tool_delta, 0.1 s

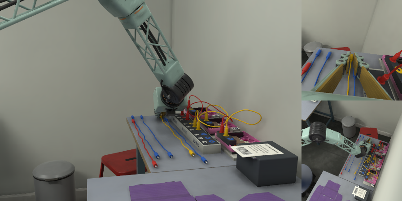R 45 359 1372, -14 50 85, 99 0 17, 10. Base. Camera 385, 0 21 98, 100 0 0

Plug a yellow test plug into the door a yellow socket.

R501500499500500500490 B500500500
